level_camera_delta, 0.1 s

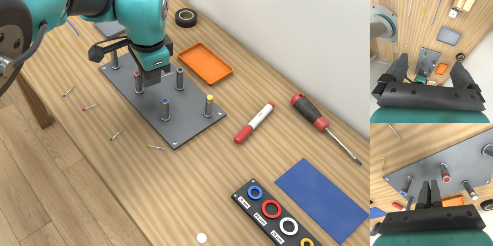R -60 570 537, 1 100 0, -46 0 89, 4. L -240 349 739, -1 100 0, 68 0 74, 94. Camera 645, 2 81 59, 100 -2 0

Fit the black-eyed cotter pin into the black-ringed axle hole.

R502503500500500500496 L500500500
